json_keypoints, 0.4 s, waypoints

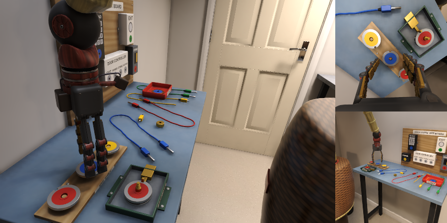R 588 156 59, 0 0 -100, -86 50 0, 76. Camera 286 455 372, 33 -84 -43, -91 -40 7
{"arm": {"points": [587.4, 155.7, 179.4, 629.4, 132.0, 59.5, 546.3, 180.3, 59.3]}}

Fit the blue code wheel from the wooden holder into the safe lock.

{"arm": {"points": [589.2, 153.2, 162.1, 631.4, 129.8, 42.2, 547.9, 177.3, 42.0]}}
